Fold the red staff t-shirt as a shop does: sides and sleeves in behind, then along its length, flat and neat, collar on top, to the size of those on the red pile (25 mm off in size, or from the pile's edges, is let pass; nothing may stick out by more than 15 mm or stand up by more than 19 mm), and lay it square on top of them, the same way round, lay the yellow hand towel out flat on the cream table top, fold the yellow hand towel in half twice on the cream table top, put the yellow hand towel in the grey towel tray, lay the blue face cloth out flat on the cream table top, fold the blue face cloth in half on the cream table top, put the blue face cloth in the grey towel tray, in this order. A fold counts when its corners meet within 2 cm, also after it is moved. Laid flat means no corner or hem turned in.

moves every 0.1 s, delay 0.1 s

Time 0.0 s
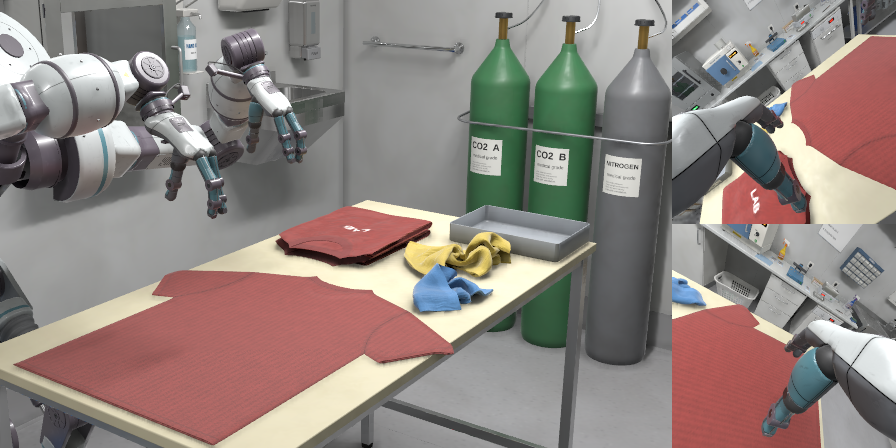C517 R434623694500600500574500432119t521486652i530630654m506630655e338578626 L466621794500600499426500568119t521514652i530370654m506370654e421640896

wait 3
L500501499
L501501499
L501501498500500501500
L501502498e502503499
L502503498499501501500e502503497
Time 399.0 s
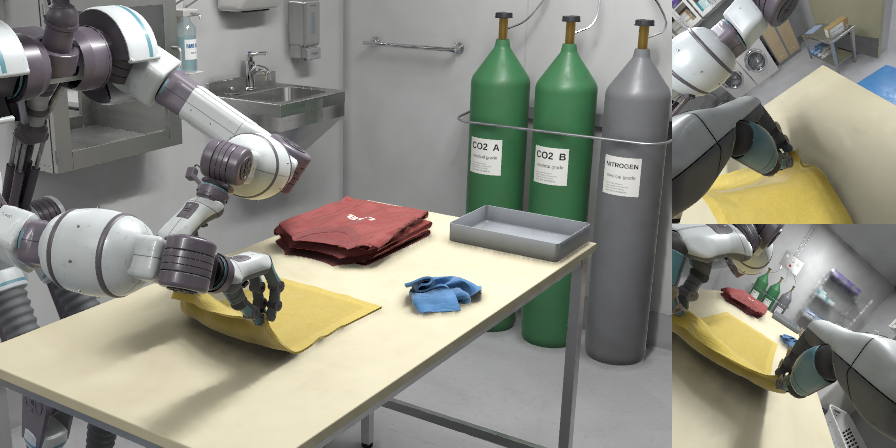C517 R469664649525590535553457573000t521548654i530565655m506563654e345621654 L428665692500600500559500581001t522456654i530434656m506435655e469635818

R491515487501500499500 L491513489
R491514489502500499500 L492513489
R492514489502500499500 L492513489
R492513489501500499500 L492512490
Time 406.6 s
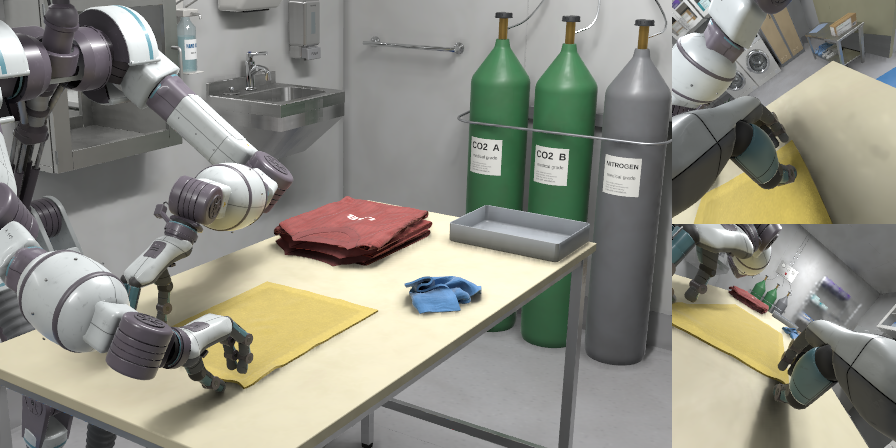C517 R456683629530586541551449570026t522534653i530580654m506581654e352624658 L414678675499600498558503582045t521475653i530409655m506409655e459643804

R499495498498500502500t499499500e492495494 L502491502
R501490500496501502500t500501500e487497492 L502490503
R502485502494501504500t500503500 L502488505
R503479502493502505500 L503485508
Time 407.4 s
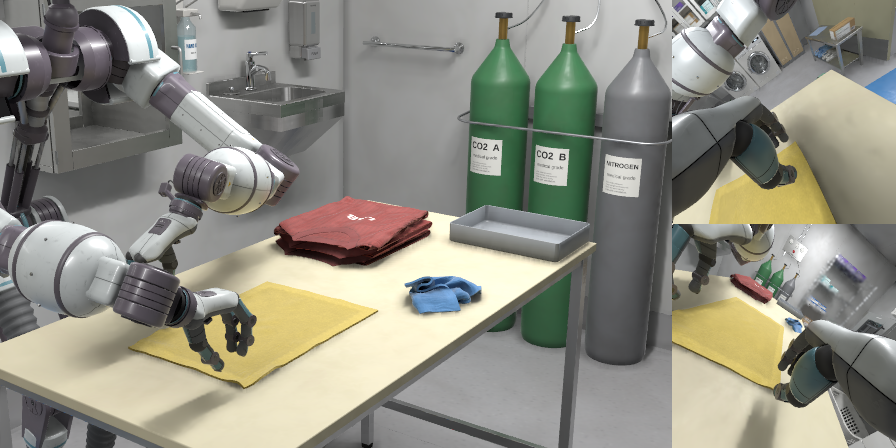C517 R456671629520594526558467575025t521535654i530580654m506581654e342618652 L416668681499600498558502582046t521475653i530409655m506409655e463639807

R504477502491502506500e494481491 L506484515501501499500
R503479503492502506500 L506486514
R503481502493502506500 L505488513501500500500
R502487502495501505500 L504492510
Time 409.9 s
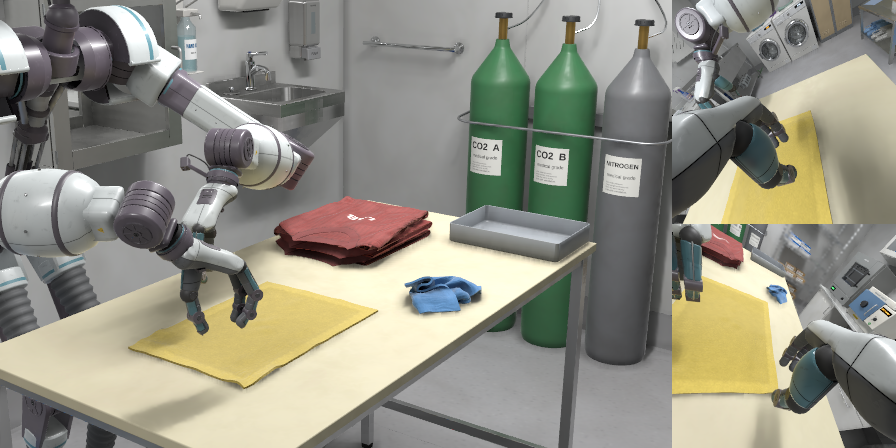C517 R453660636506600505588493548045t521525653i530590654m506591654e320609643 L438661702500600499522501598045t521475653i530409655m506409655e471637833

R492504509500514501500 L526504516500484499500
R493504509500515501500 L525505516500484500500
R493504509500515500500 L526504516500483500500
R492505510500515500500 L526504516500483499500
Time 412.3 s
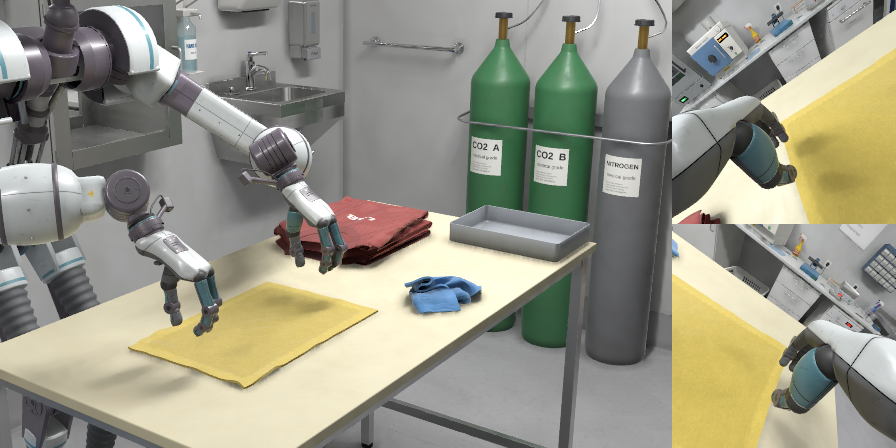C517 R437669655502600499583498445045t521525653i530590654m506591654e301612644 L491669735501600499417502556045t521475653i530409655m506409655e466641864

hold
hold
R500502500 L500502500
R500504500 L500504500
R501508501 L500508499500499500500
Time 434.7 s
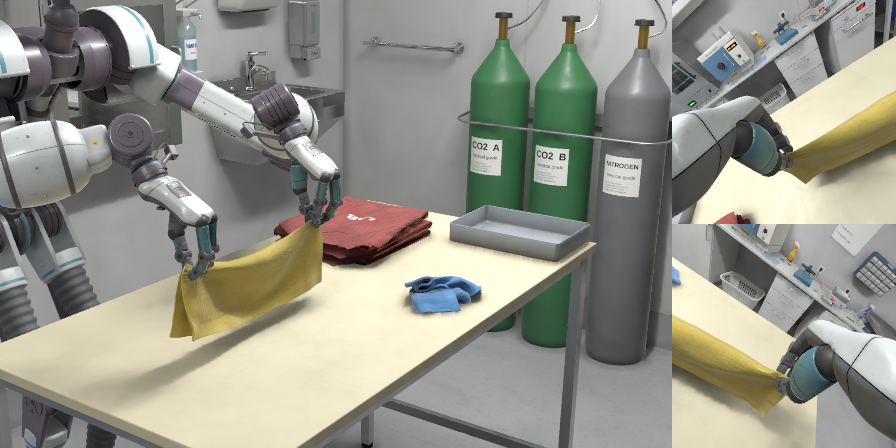C517 R439644658501600499582498443005t522546652i530571654m506571653e306607642 L493644735501600499417501555000t521456654i530436655m506438654e472633857

hold
hold
hold
hold
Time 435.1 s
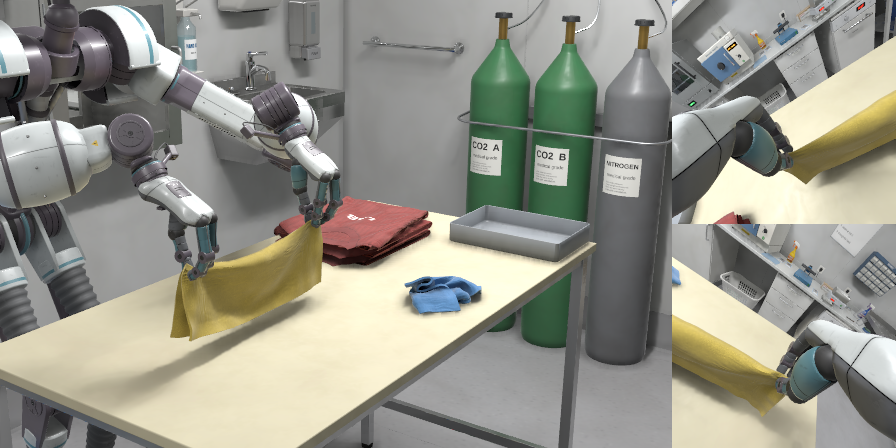C517 R439644658501600499582498443005t522546652i530571654m506571653e306607642 L493644735501600499417501555000t521456654i530436655m506438654e472633857

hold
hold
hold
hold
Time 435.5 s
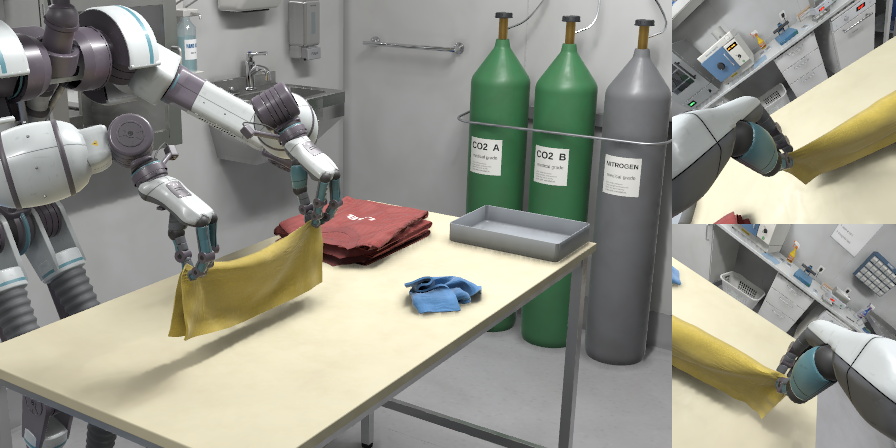C517 R439644658501600499582498443005t522546652i530571654m506571653e306607642 L493644735501600499417501555000t521456654i530436655m506438654e472633857

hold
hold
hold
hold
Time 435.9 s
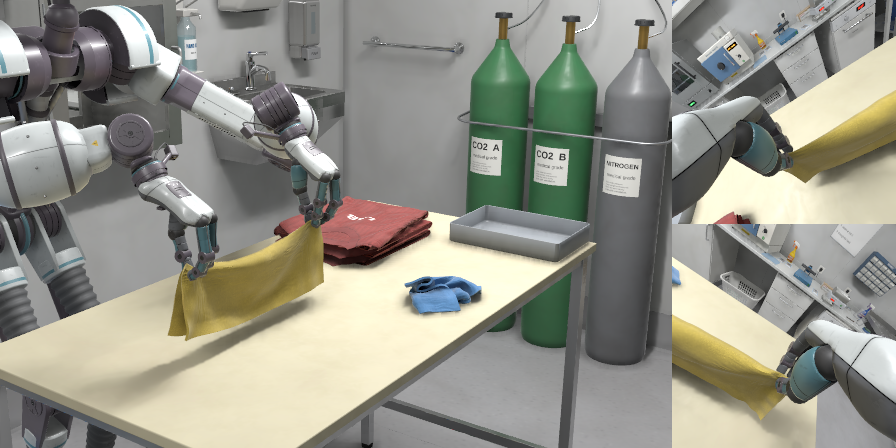C517 R439644658501600499582498443005t522546652i530571654m506571653e306607642 L493644735501600499417501555000t521456654i530436655m506438654e472633857

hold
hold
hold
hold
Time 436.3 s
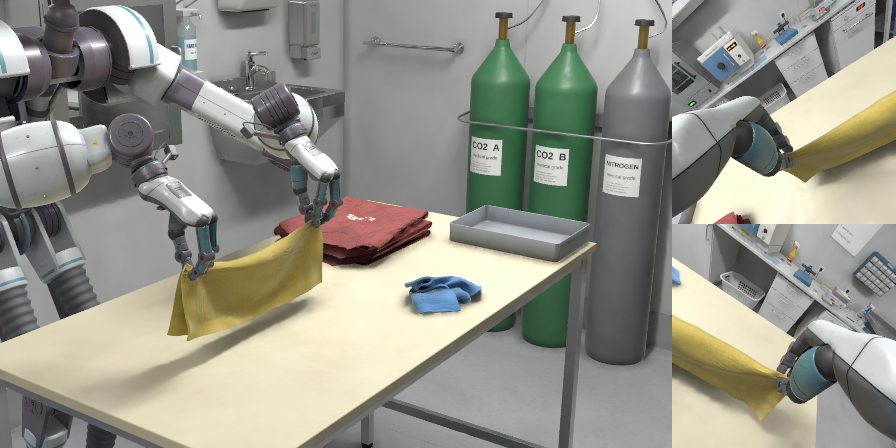C517 R439644658501600499582498443005t522546652i530571654m506571653e306607642 L493644735501600499417501555000t521456654i530436655m506438654e472633857

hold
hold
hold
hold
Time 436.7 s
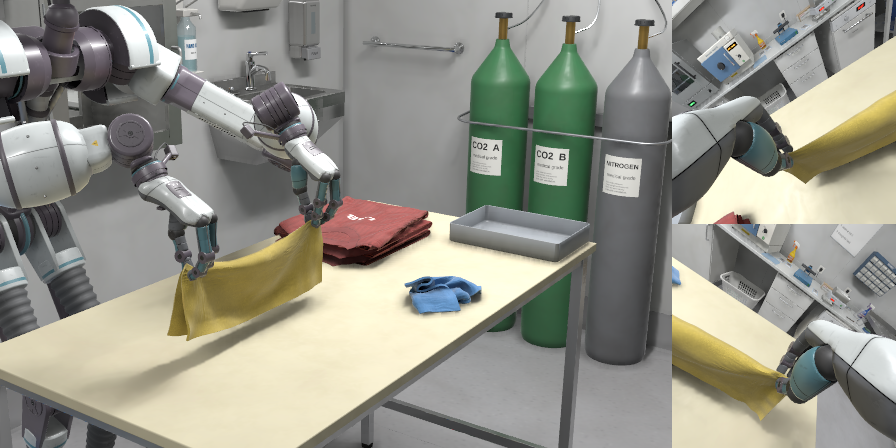C517 R439644658501600499582498443005t522546652i530571654m506571653e306607642 L493644735501600499417501555000t521456654i530436655m506438654e472633857

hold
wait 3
R501500499 L501500499
R503500498 L503499498500500499500
R506500496500500499500 L506499496
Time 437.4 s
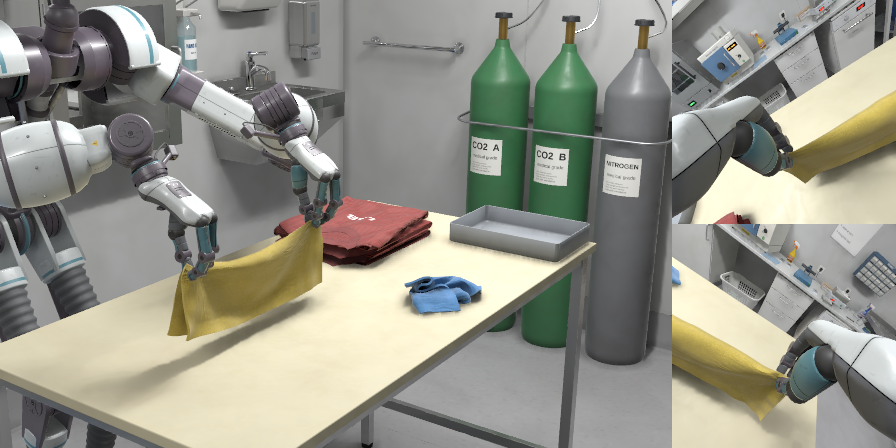C517 R439644658501600499582498443005t522546652i530571654m506571653e306607642 L493644735501600499417501555000t521456654i530436655m506438654e472633857

R508500494499500499500 L508499495499500499500
R509500492499500499500 L510498493499500499500
R511500491499500498500 L512497492499500498500
R513499489499500498500 L513497490499500498500
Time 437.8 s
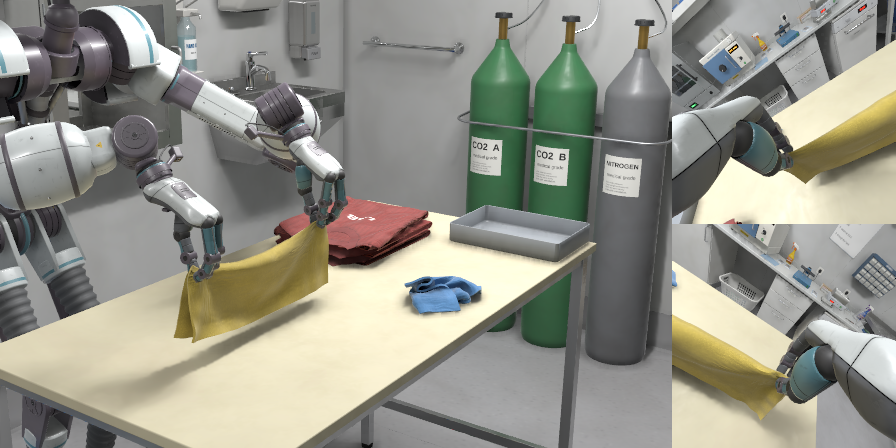C517 R442644656502600498582497443005t522546652i530571654m506571653e308608642 L496643732502600498417503555000t521456654i530436655m506438654e473633855

R514500489498500498500 L514498490499500498500
R515499489498500498500e510499500 L516497489498500498500
R516500489499500498500 L516497488498500497500
R516499487499500498500 L516497489498500497500
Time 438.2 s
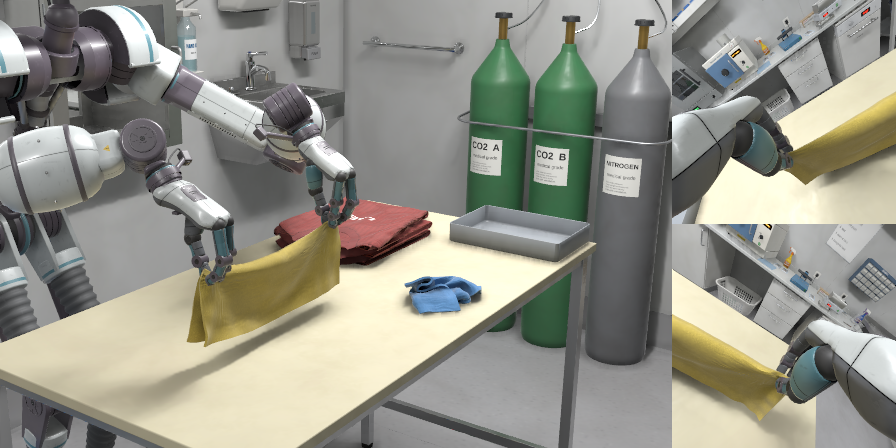C517 R448644651505600496582494443005t522546652i530571654m506571653e312608643 L503642728505600497417506555000t521456654i530436655m506438655e474632852

R516500488498500498500 L516497489
R515499488498500497500 L516496489499500498500e503495493
R514499488498500497500 L515497489498500497500e503495493
R513499490 L514498490
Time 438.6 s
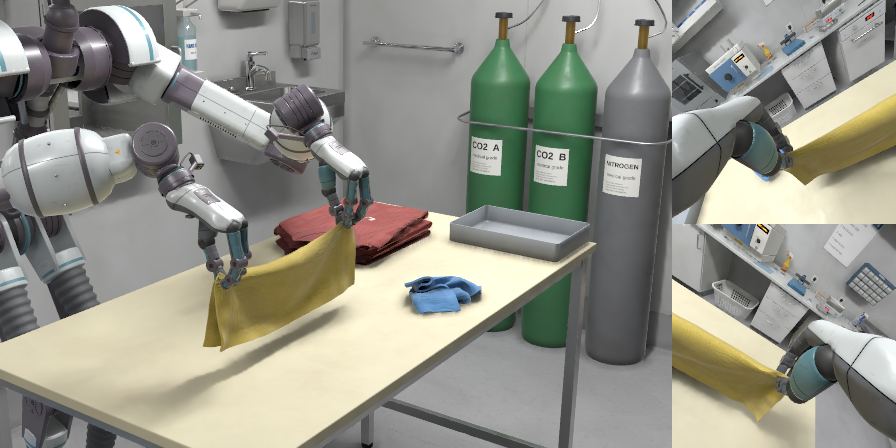C517 R456644645509599494582490444004t522546652i530571654m506571653e317609643 L511640722509599495417510555000t521456654i530436655m506437655e475630847

R512500491499500498500 L512498491499500498500
R511499492 L511497493499500498500
R508500493499500499500 L509499494
R506500496499500499500 L506499496499500499500
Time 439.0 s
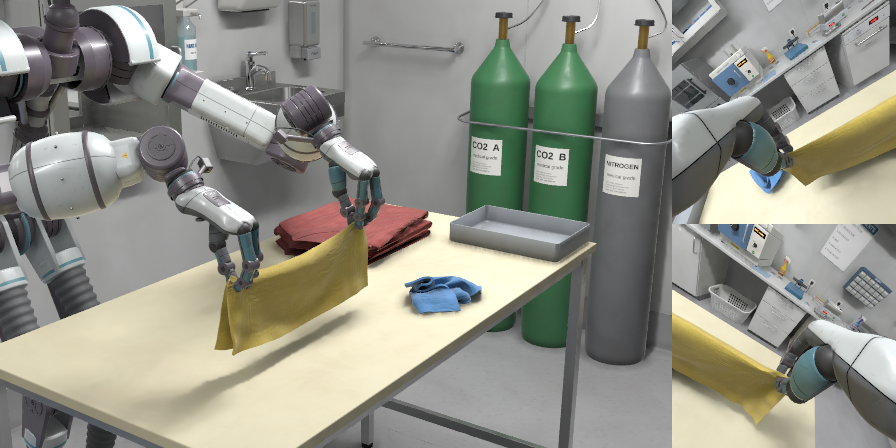C517 R462644641511599493582488444004t522546652i530571654m506571653e321610644 L516639718511599493417513555000t521456654i530436655m506437655e476629844

R503500497 L503499497
R501500499 L501499499
R500500500499500499500
R498502503 L497502502499500499500
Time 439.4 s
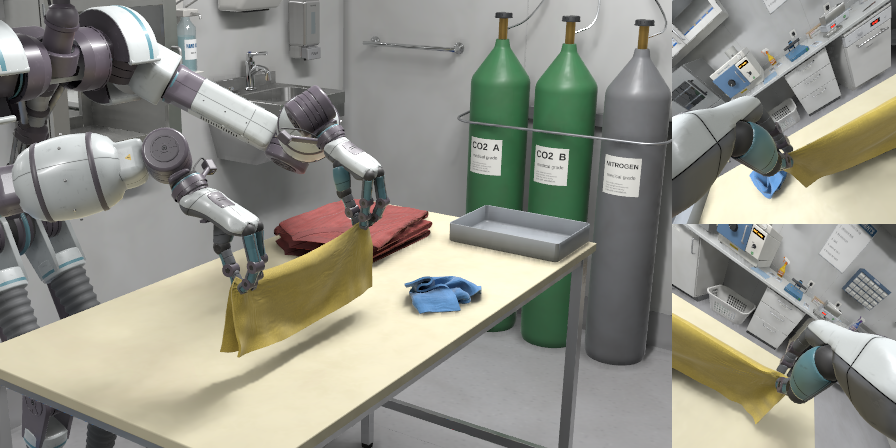C517 R463644640511599493582487444004t522546652i530571654m506571653e321610644 L517639717512599493418514555000t521456654i530436655m506437655e476629844

R495503504499500499500 L494504505
R493504505499500499500 L493505506499500498500
R492505505499500498500e490500499 L493505506499500498500
R492507506499500498500 L491507506499500498500
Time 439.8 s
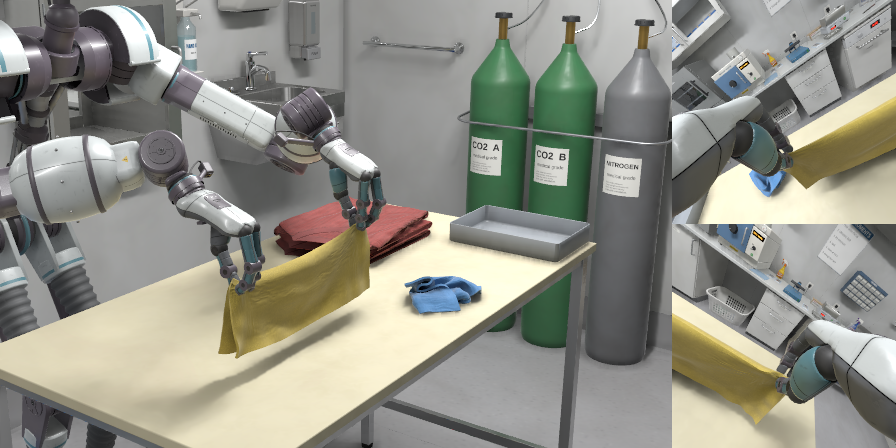C517 R461645641513599491581484444004t522546652i530571654m506571653e319611644 L516641719513599491418516555000t521456654i530436655m506437655e475631846

R491507505499500498500 L491508507499500498500
R492507506499500498500 L490509507499501498500
R491507506498500498500 L491509507498500498500
R490508507498500498500 L490510508498500498500
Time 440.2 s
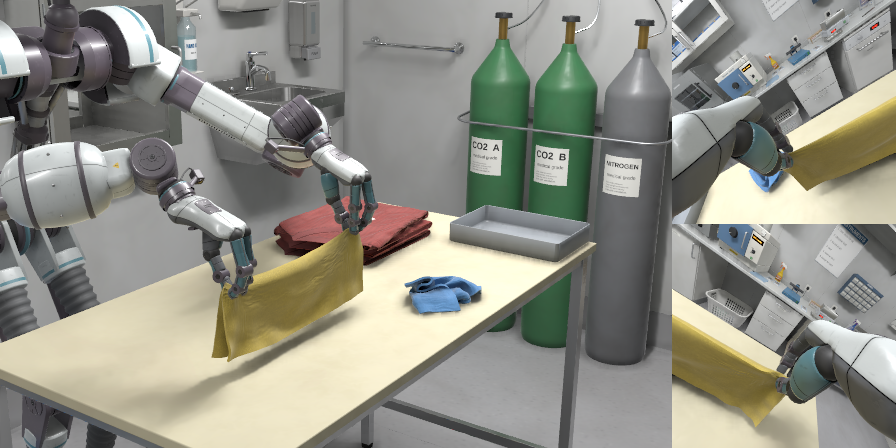C517 R458648643516598489581481444004t522546652i530571654m506572654e314612644 L512644721517598490419519555000t521456654i530436655m506437655e473634851

R490510507498500498500 L490509508499500498500e496504514
R490509507498500497500 L489510508499500497500e495504514
R489510507498500497500 L489511508498500497500e494506514
R489510508498500497500 L488512508498500497500
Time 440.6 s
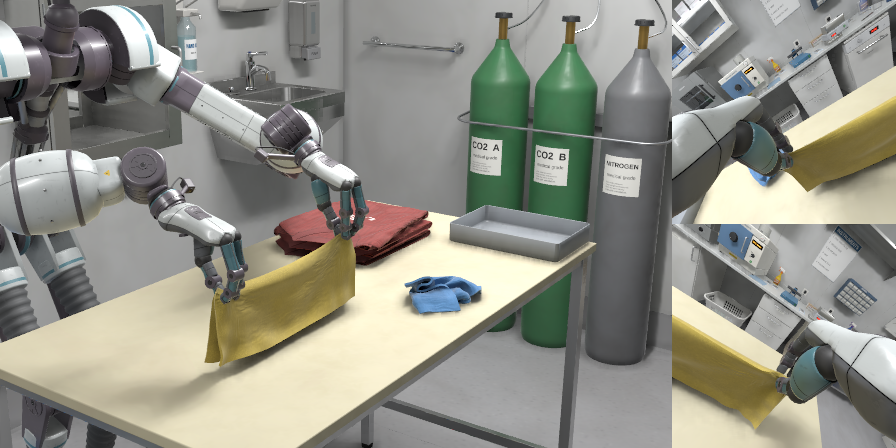C517 R454652646519597486580476445004t522547652i530571654m506572654e308614645 L508648725520597487419524554000t521456654i530436655m506437655e470636857

R489511508498500497500 L488511509498500497500
R489510508498500497500 L488511509498500497500
R489511508498500497500 L488512509498500497500
R489511508498500497500 L488513509498500497500
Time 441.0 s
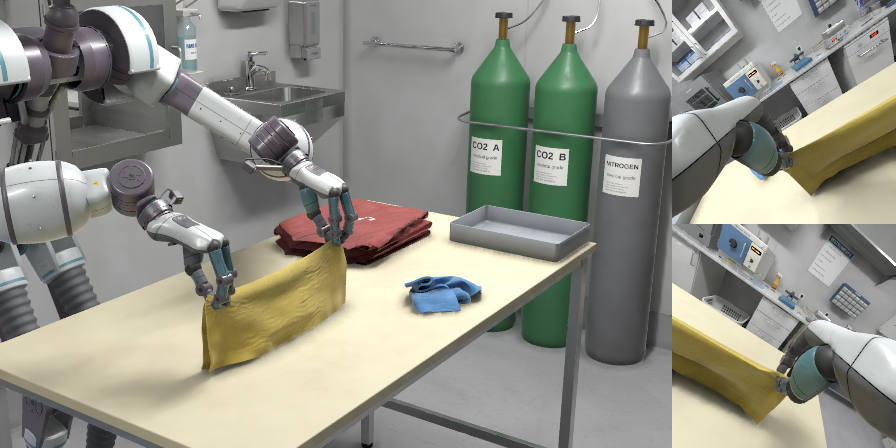C517 R449656650524596483579471446004t522547651i530571654m506572654e302617646 L503653728525596484421529553000t521456654i530435655m506437655e467640863

R489512508498500497500 L488513509498500497500
R489512508498500497500e486503503 L488513509498500497500
R488512508498500497500e486502503 L488513509498500497500
R488511508498500497500e486504504 L488512509498500497500
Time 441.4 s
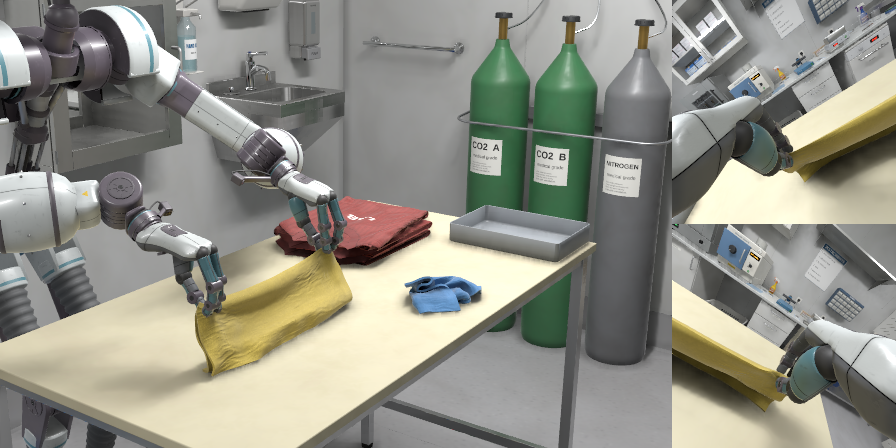C517 R444661653528594481577466447004t522547651i530571654m506572654e296619647 L497658732529594481422535552000t522456654i530435655m506437655e463644870

R489513508498500497500e487506504 L487513509498500497500
R489511508497500496500 L488513508497500496500
R489512508497500497500 L489513508498500496500
R489511508498500497500 L489512508498500497500
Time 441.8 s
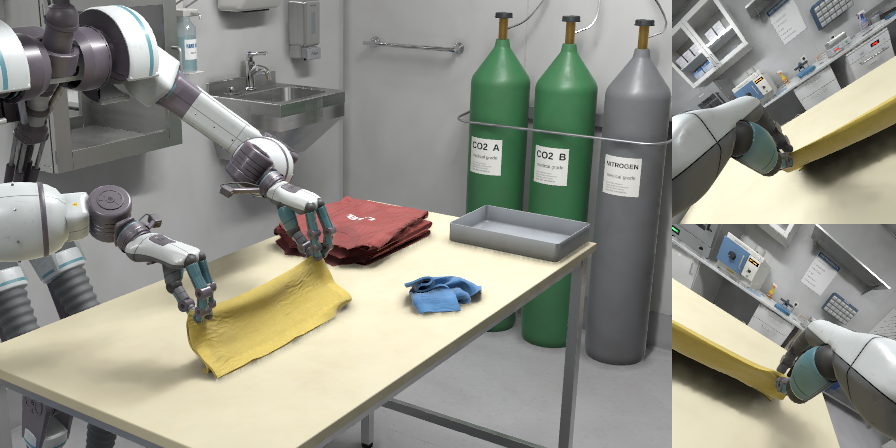C517 R440666657533592477575460448004t522547651i530571654m505572654e290621649 L492664736534591478424541551000t522456654i530435656m506437655e458647876

R490511507498500497500 L489512509498500497500e491503514
R490512507498500497500 L489512509498500497500e491503513
R490511507498500497500 L489512508498500497500e490505512
R490511507498500497500 L489513507498500497500e490506511
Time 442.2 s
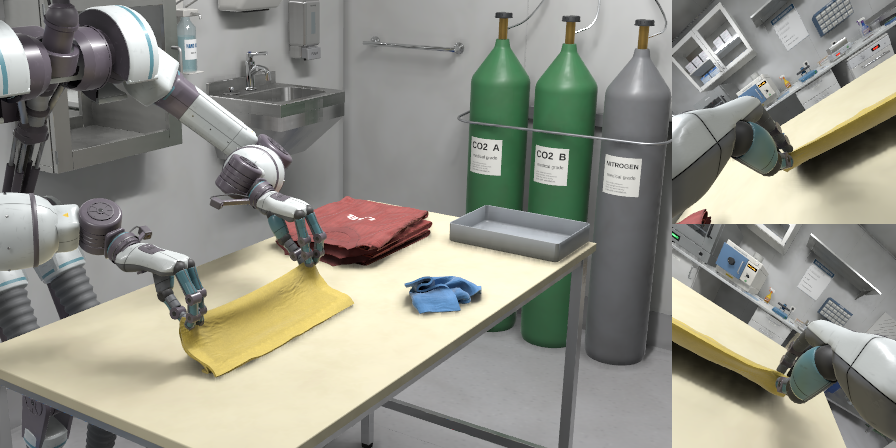C517 R435671660537589474573455449004t522547651i530571654m505572654e285624651 L488669739538589475426546550000t522455654i530435656m506437655e454649881

R490510507497500497500 L490511507498500497500
R491510506498500497500 L491510507498500497500
R492510506498500497500 L491510507498500497500
R492509506498500498500 L491510507498500498500
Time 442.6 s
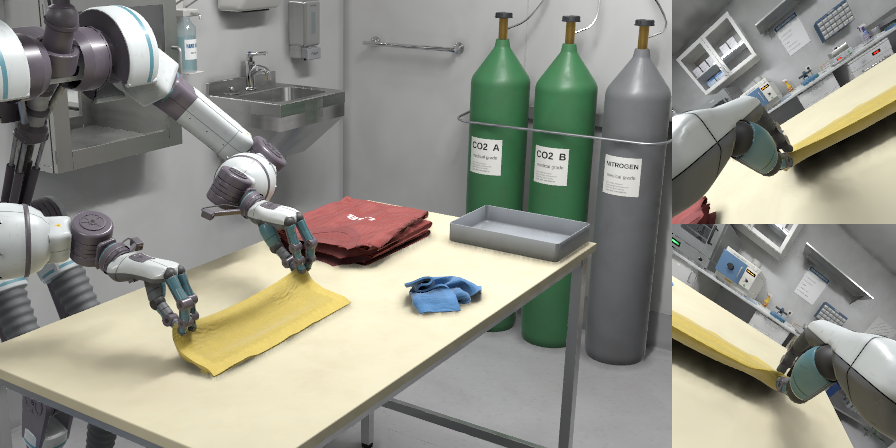C517 R431675662541587472571450451004t522547651i530571654m505572654e281626654 L483673742542586472429551548000t522455654i530435656m506437655e449651886

R492508506498500498500 L492509506499500498500
R493507505498500498500 L493509505499500497500
R493508504499500498500 L493509505499500498500
R494507504499500498500 L493508505499500498500
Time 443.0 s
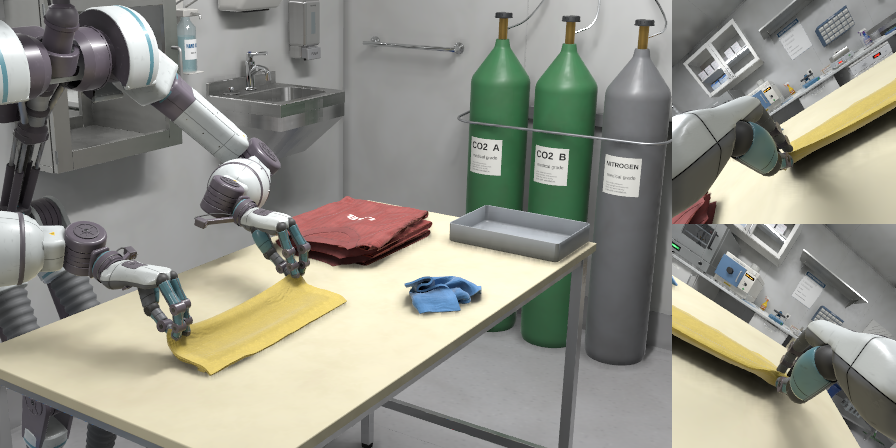C517 R428678665544584469569446452004t522547651i530571654m505572654e277628656 L480677745545584470431554547000t522455654i530435656m506437655e445653890

R495506504499500498500 L494506505499500498500
R496505504499500498500e497501501 L495506504499500498500e496501505
R496504502 L497504503e498500503
R497503501499500499500 L498503501499500500500e498500502
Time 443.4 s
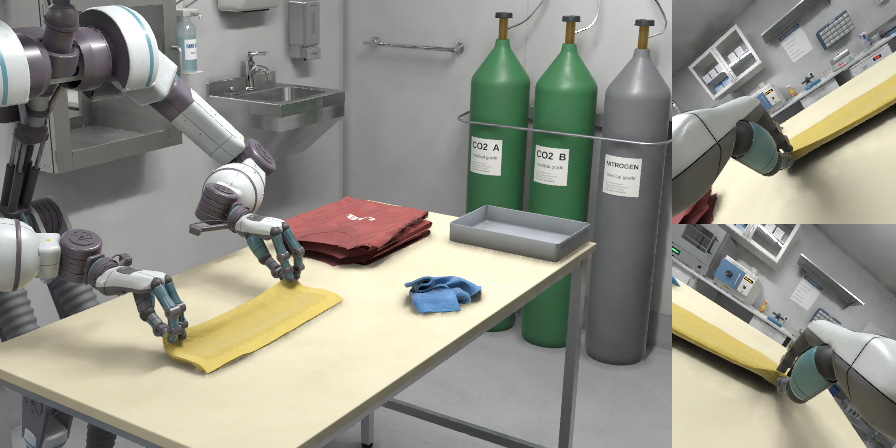C517 R426681667547582468568443453004t522547651i530571654m505572654e275629657 L477680747548582469432557546000t522455654i530435656m506437655e443654892

R499502501 Le499500501
hold
hold
hold
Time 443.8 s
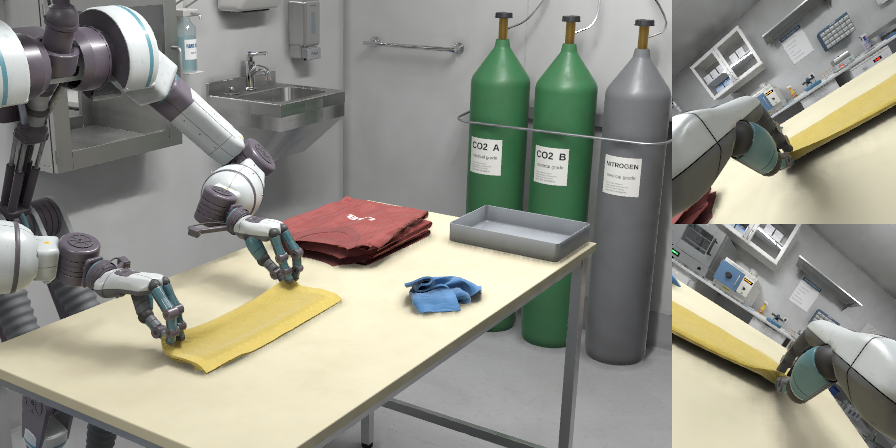C517 R425682667547582467567442454004t522547651i530571654m505572654e275629657 L477681747548582468432557546000t522455654i530435656m506437655e442654893

hold
R499500500 L499501501
R498501501 L499502501500499499500
R498502502499500499500 L498503501499499498500
R497503502498500498500 L497503501498500498500
R496503502498500498500 L497503502498500498500
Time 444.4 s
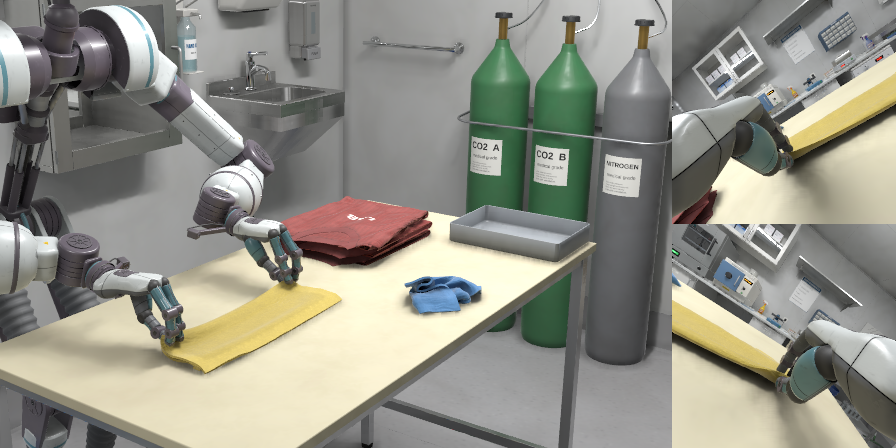C517 R425682667548581467567442454004t522547651i530571654m505572654e274630658 L476682747549581468433558545000t522455654i530435656m506437655e441655893

R496503502499500498500 L497504502499500498500
R497503502 L498504501499500498500
R498502501499500499500 L499502501
hold
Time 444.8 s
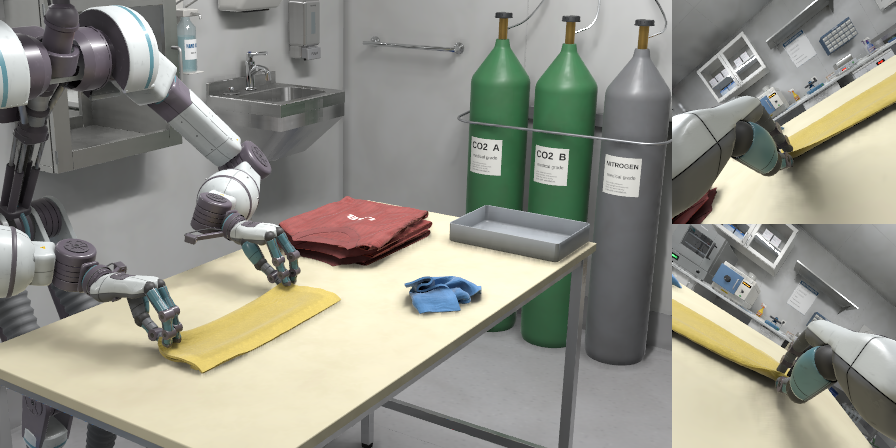C517 R423683668550580466565439455004t522547651i530571654m505572654e273631659 L475683748551579466434561544000t522455654i530435656m506437655e439656894

L500500500
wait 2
Rt501508498i500492497m501497499 Lt501483494i499513495m501503497
Rt500499500i500500499m500503500 Lt501494497i500501498m500494499
Rt499489501i500508500m500509500 Lt500507499i500488500m500488500
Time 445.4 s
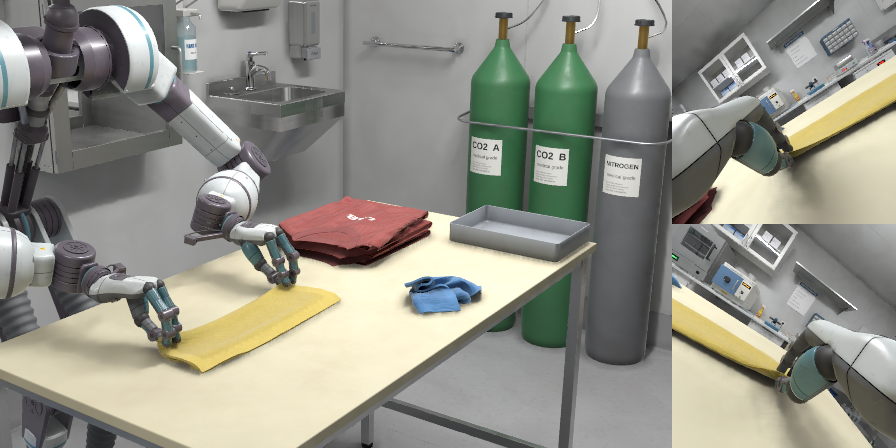C517 R423683668550579465565439455004t522547651i530572654m506572654e272631659 L475683748551579466435562544000t522455654i530435656m506437655e439656894

Rt499486502i500511501m500510501 Lt500512500i500484500m500488500
Rt499487502i500511501m500508501 Lt500513501i499482500m500485501
Ri500505500 Li500492499m500491500
Rt500491501 Lt500507500i500499499
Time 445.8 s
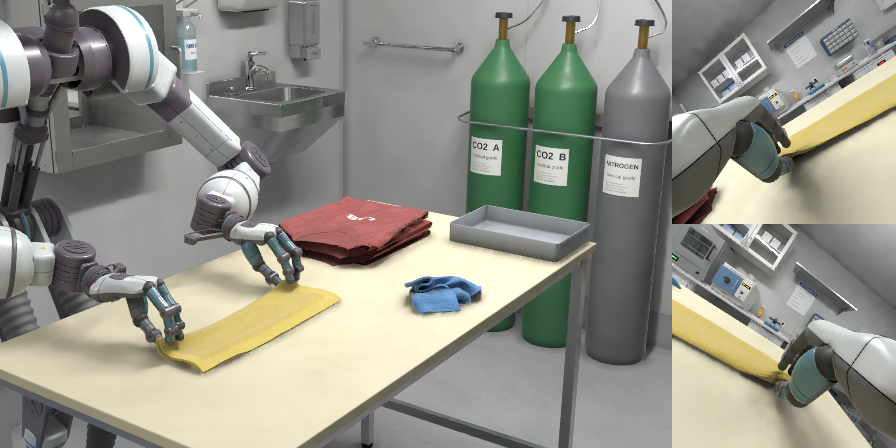C517 R423683668551579465565438455024t521538652i530583655m506583655e272631659 L475683748552579466435562544023t522462653i530417655m506420654e439656894

Rt500490501 Lt500507501m500499500
R497502502 L498501501t499508501
R494502505t500489502 L496501503
R491501507 L493501505t499508501
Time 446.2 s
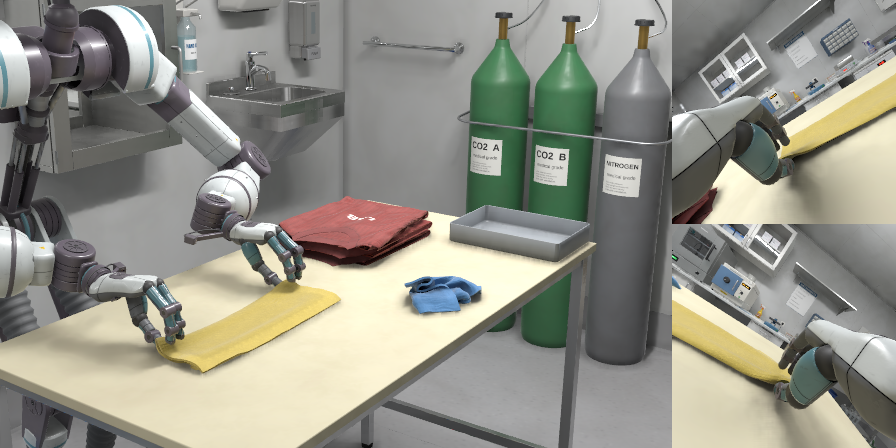C517 R422683669551579465565438455027t522536652i530584654m506584655e272630659 L475683748552579466435562544026t522464652i530418654m506418654e439656895

R489501509t499489502 L492500506t499508502
R489501508t499489502 L492500505
R490500507 L493500504t500507501e500498503
R493499504501500501500 L496499503501501501500t500506501
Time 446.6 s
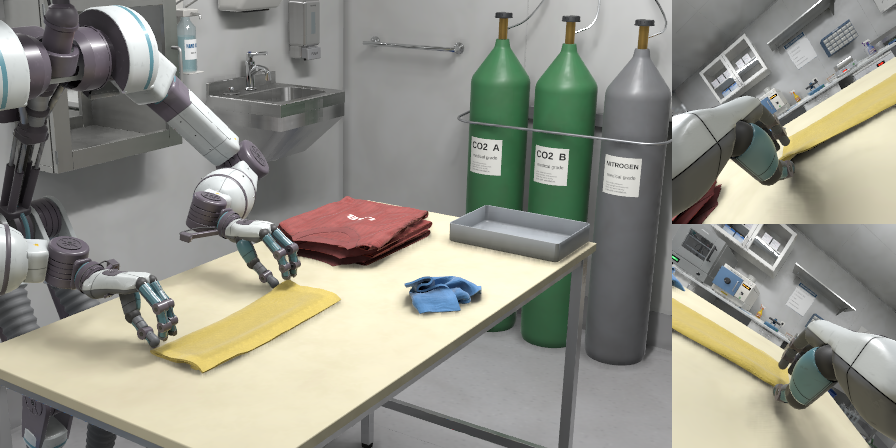C517 R418682672551579465565438455029t522534653i530584654m506584655e269630659 L472682750552578466435562544028t521467653i530418654m506417654e437656896

R497498501502499502500t499491501 L499497502502502502500
R500494498502496504500 L502493501503504504500t500503501
R501491497503494506500t500495500 L503490500504506505500t500501500
R501487495504493507500t500501500 L505487500505508506500t500496499
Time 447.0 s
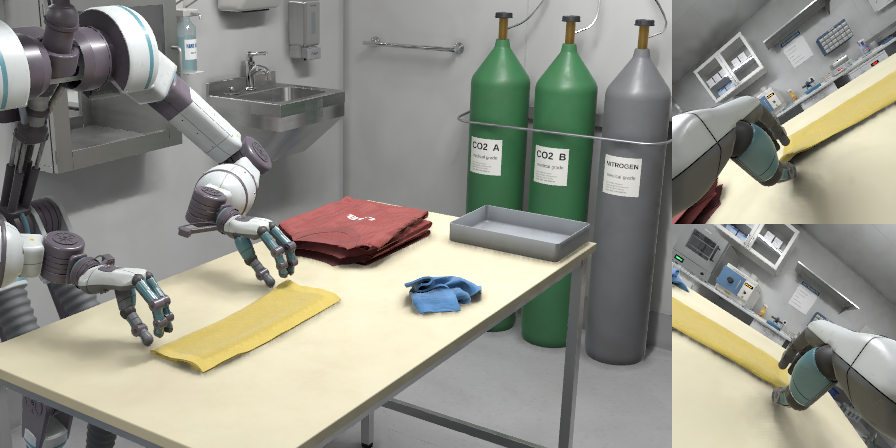C517 R417681672549581468568441456037t521526654i530584654m506584655e268626658 L471681751548581466434559547034t521472654i530418654m506417654e440653898

R501485495505492508500t501507499 L506486500507510507500t500495499
R502484494505490509500t501507499 L506485500507512507500
R503485494505489509500t500505499 L506485500507513507500
R503487494505489509500 L507487500507513508500t500499500
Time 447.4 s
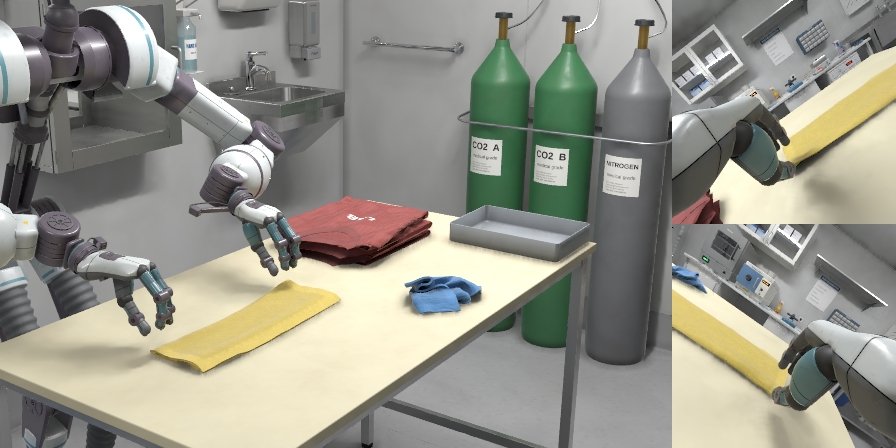C517 R417674671541589480581454463032t522531653i530584654m506584655e267612652 L473675751534589469438546563029t521468653i530418654m506417654e452638901

R503488494504489508500 L508489499506513508500t500499500
R503490493503488507500t500501500 L508491498506513507500
R504493493502487507500 L508492497505514505500
R506494492501486507500 L509494496505515504500e518469499
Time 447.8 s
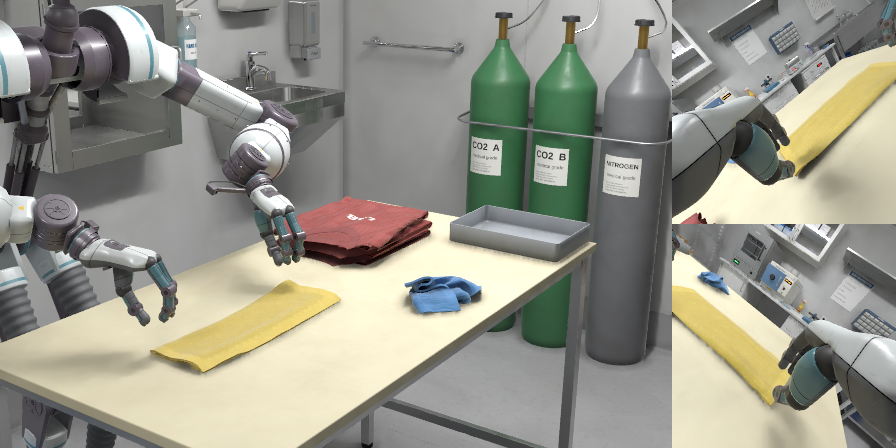C517 R418670669534594490590465474031t521532653i530584654m506584655e268605649 L475671751521594472446535577029t521467653i530418654m506417654e459627902

R507495491501485506500 L511496496506515504500
R509496490500485506500 L512496495505516503500
R510497490500484506500e516484491 L512497494505517502500
R510496490500484506500e519484491 L513497493505517502500
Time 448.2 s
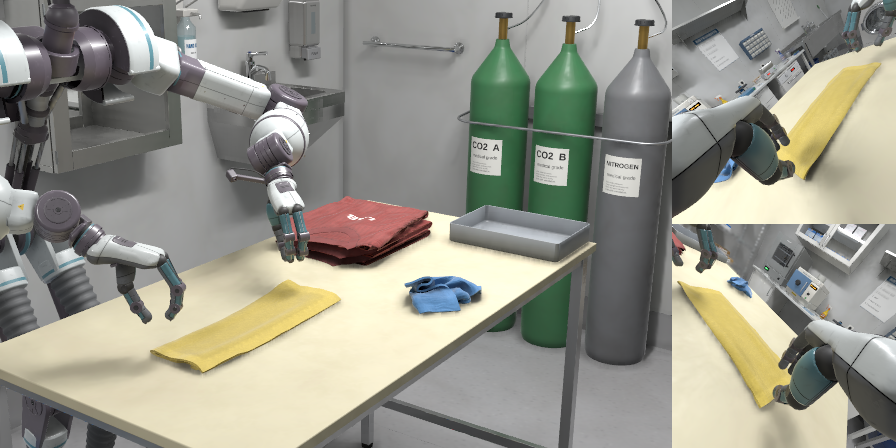C517 R421668666526596496596474494031t521532653i530584654m506584655e272598646 L479668749511597476464526590029t521467653i530418654m506417654e466616901

R511496489499484505500e520488492 L513497492506516501500
R511498490499483505500e522493493 L513497493506516501500
R511497490499483506500e523495493 L513497492505517501500
R511497490499484506500 L513497492505517500500
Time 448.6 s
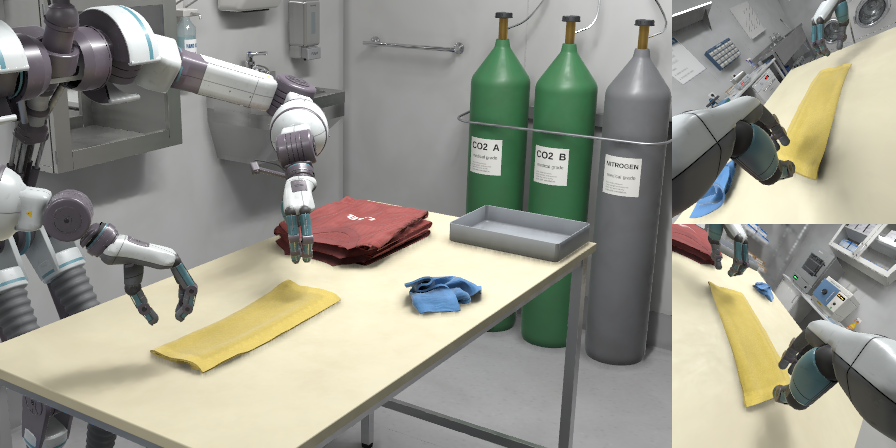C517 R425667661519598500596481519031t521532653i530584654m506584655e280593642 L484667746504598483487518598029t521467653i530418654m506417654e472608895

R512498490499484506500 L512499492505516500500
R512497490499483505500 L513497492505516500500
R512498490498483505500 L512498492506516500500
R512498490498484505500 L512498491506516500500
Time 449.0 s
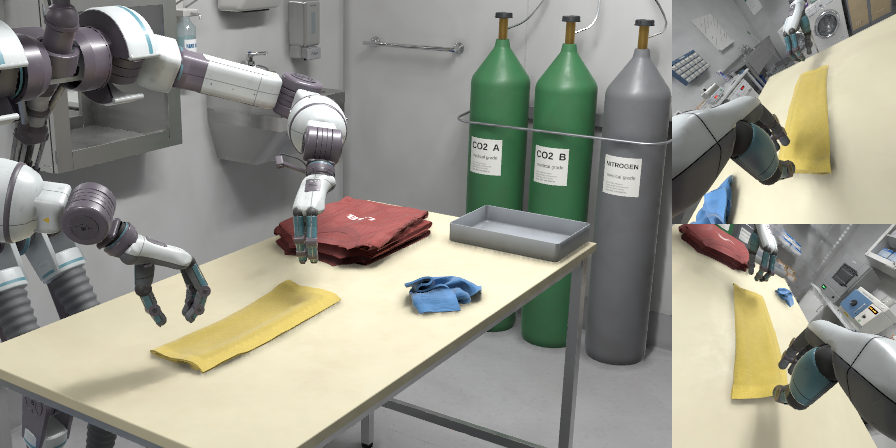C517 R430666657511599502590489542031t521532653i530584654m506584655e291593640 L489666743501599489511511599029t521467653i530418654m506417654e477606886

R512498491499484506500 L512498491505516500500
R511498492499486505500 L511498492504515500500
R510498493498488504500e526499499 L509499494504512499500
R506499494498491503500e520497499 L506498496503508499500
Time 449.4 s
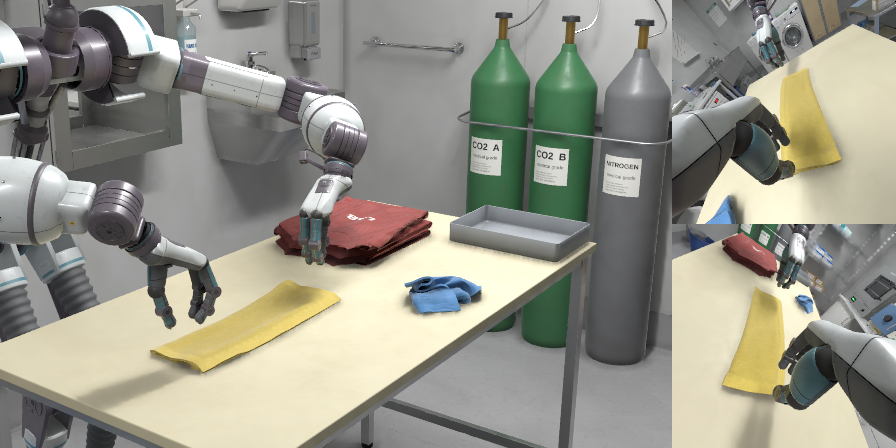C517 R434665653503600502578496562031t521532653i530584654m506584655e304596639 L494665740499600496535504594028t521467653i530418654m506417654e481607874

R504499496499495502500 L504499498502505499500
R501500499500498501500 L502500499501503500500
R500499500
hold
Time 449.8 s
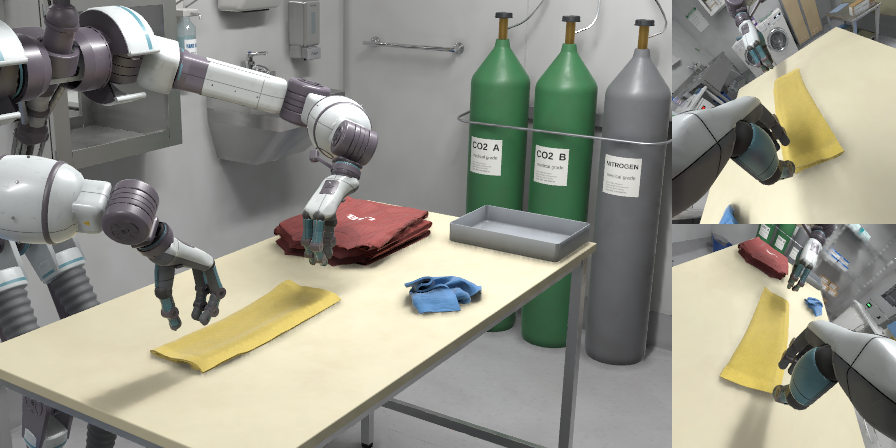C517 R436665651500600500572500570031t521532653i530584654m506584655e310595639 L496665739500600500543500590028t521467653i530418654m506417654e482607869

hold
R500500501500501500500t500501500m500499499 L500500500500498500500
R499501501500502500500t500504499i500498499m500498499 L499501501500497500500
R498501502500505500500t500501500i500500501m500499500 L497501501500495500500e500495505
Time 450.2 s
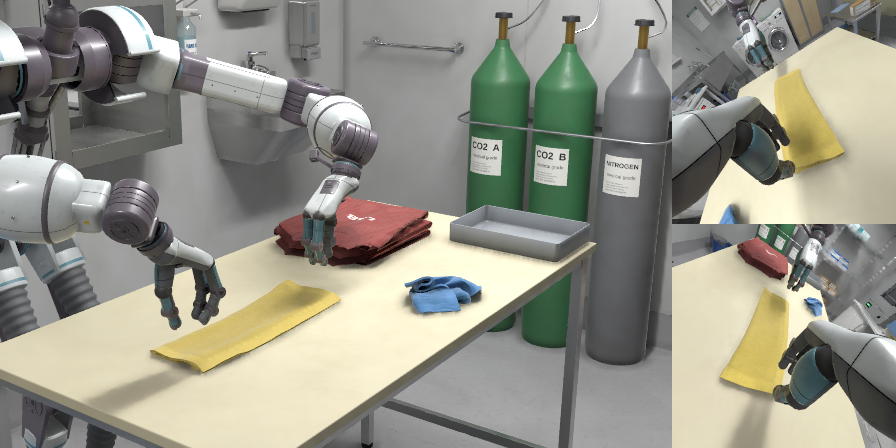C517 R436665651500600501573500569029t521534653i530583654m506583654e310595639 L496665739500600500541500591028t521467653i530418654m506417654e482607869

R497501503500507499500t500503500i500498500m500499500 L496501501500493500500
R496501504499509499500t501506499i500496499m500498499 L495501502499491499500
R495503505500510499500t500499500i500500499m500501500 L494503503499489499500
R496503506500512499500i500502501 L494502503499487500500
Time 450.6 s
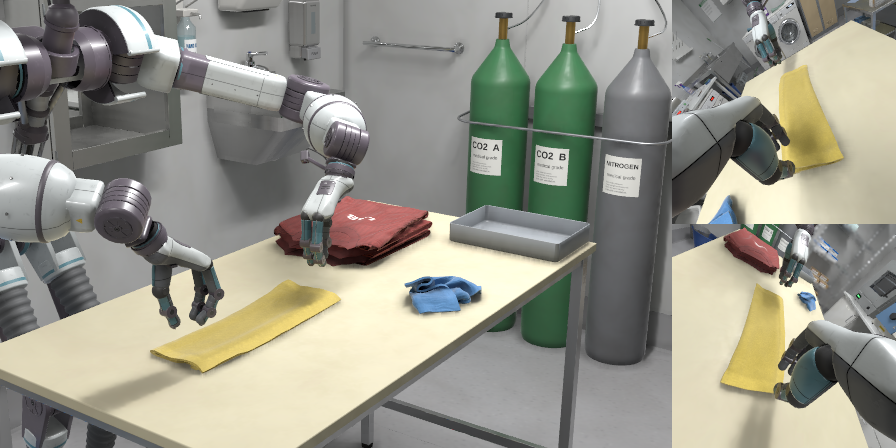C517 R435666653501600500580500560022t522538652i530580654m506581654e306594639 L494666739501600499531500595028t521467653i530418654m506417654e482605872

R495503506500514499500 L493502503499486500500
R494503507500515499500t500498501 L492503504499485499500
R493503507500516499500 L491504504499484499500
R493504509500516498500 L490504504499483500500
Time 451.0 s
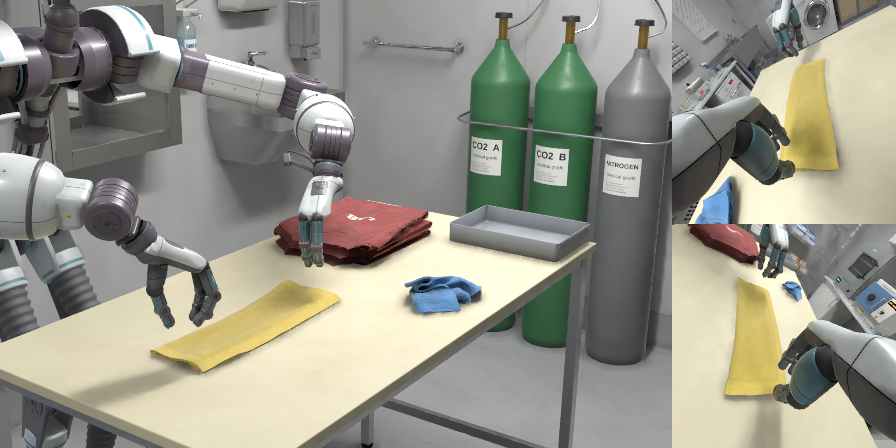C517 R433667655502600500591499542029t521534653i530583655m506583654e300593639 L491667741501600498510501600028t521467653i530418654m506417654e480605878

R493504508500517498500e485494501 L491503503499483500500
R493503508500517499500 L491503503499483499500
R494503508500517499500 L491504503499483499500
R493504509500517499500 L491504504499483499500
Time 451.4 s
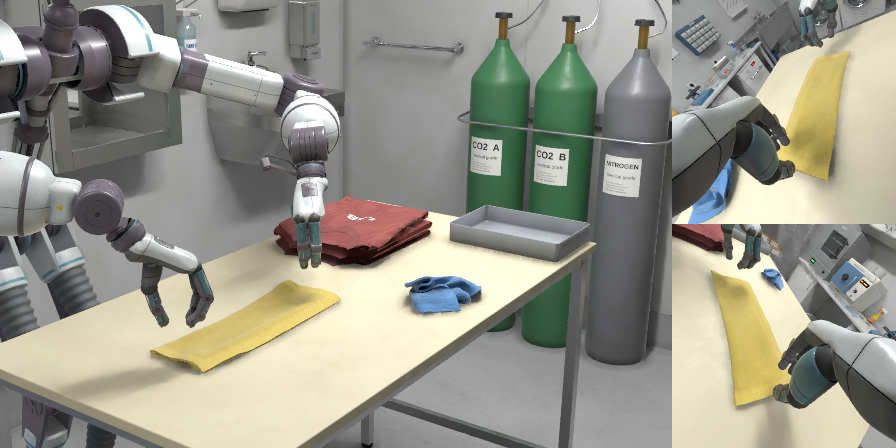C517 R430668659503600499598497517029t521533654i530583655m506583654e293591640 L487668742502600497484503599028t521467653i530418654m506417654e478606883

R494503508500517498500 L491503503499482499500e497507505
R494503508500517498500 L491503503498482499500
R493504508500516499500 L491503503499483500500
R494503508499516499500 L491503503499483500500
